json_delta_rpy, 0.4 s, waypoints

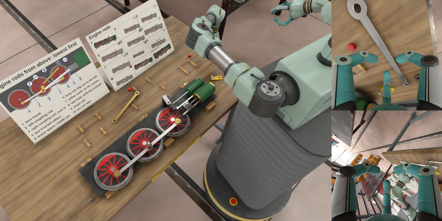R 469 -313 211, 74 36 -57, -53 83 -16, 34, tips 0 -25 133, 22 13 133, -21 12 133. L 564 8 34, -1 5 -100, 21 -98 -5, 44, tips 0 30 132, 26 -15 133, -26 -15 133. Base. Camera -203 748 1071, 46 -28 -84, -53 -85 0

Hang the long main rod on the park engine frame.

{"right": {"position": {"x": 0.0, "y": 0.1, "z": 0.1}, "thumb": {"thumb_x": 0.0, "thumb_y": 0.5, "thumb_z": 0.1}, "index": {"index_x": -0.2, "index_y": 0.0, "index_z": 0.0}, "middle": {"middle_x": 0.2, "middle_y": 0.5, "middle_z": 0.1}}, "left": {"position": {"x": -1.8, "y": 1.6, "z": -33.3}, "rotation": {"roll": 0.0, "pitch": 0.0, "yaw": -0.5}, "index": {"index_x": 0.1, "index_y": -0.1, "index_z": -0.1}, "middle": {"middle_x": 0.0, "middle_y": 0.2, "middle_z": -0.1}}}
